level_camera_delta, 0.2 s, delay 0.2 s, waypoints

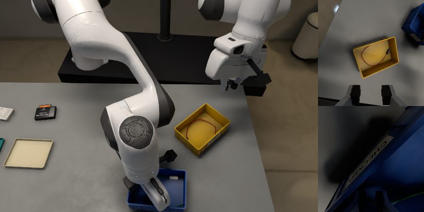R -47 702 265, 0 100 -1, 59 -1 -81, 13. L 206 540 499, -18 92 -35, -85 -33 -42, 30. Camera 731, -1 79 62, 100 1 0

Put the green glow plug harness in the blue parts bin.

R496488506 L500500500
